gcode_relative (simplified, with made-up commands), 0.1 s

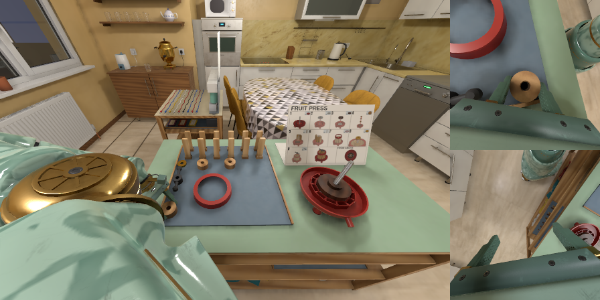R 390 -271 378, 0 0 -100, 0 100 0, 110. L 158 425 29, 23 -44 -87, -89 -46 -1, 54. Base. Head 50 40. Camera 132 65 563, 49 59 -64, 76 -64 0

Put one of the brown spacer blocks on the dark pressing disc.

T2 G91 G1 X0.1 Y0.0 Z3.3 A0.0 B0.0 C0.0 S44.6
